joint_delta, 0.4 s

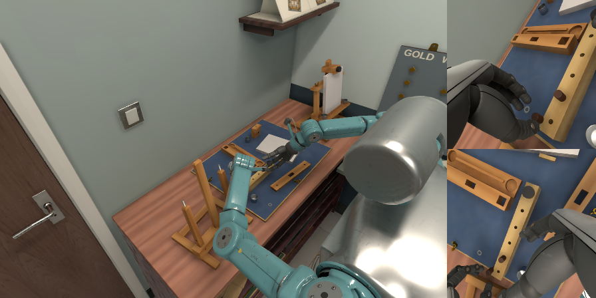R joints 64 65 -66 117 67 -56 160, 521 -208 953, 47 80 -37, 11 -48 -87, 96, tips 15 -12 123, 23 102 126, 6 106 125. L joints 68 -4 -63 65 31 -68 33, 583 -93 891, 0 0 -100, -89 46 0, 25, tips 15 -27 125, 23 -67 125, 6 -67 125. Torso joints 297. Base. Camera 72 460 1696, 56 -53 -64, -72 -69 -6

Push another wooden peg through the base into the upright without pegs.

R499499500499499501500500t500500501i500504498m500500500 L513510430471534559534499t500500499i500500500m500500500 B500500500
